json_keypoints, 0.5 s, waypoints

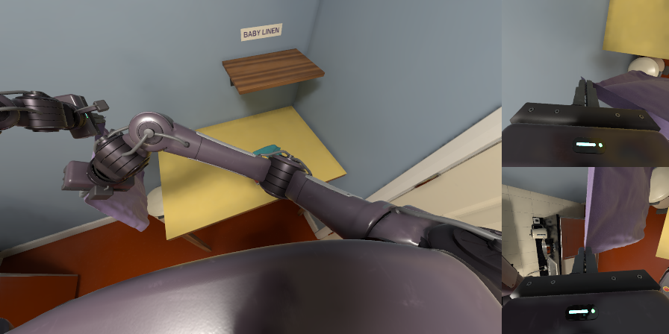R 373 356 363, 7 79 -61, 23 -60 -76, 2. L 653 409 363, 73 12 -67, -66 -11 -74, 2. Base. Camera 126 -8 743, 54 -10 -83, -18 -98 0
{"right": {"points": [364.5, 261.4, 435.4, 370.2, 363.1, 371.0, 375.2, 349.9, 354.4]}, "left": {"points": [565.2, 394.9, 443.0, 646.2, 407.9, 354.7, 660.6, 410.2, 371.0]}, "base": [0.0, 0.0, 0.000]}

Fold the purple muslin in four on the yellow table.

{"right": {"points": [363.6, 260.6, 390.0, 369.5, 361.7, 324.9, 374.0, 349.6, 309.7]}, "left": {"points": [565.4, 395.3, 397.7, 646.8, 408.4, 309.8, 660.5, 410.7, 325.3]}}
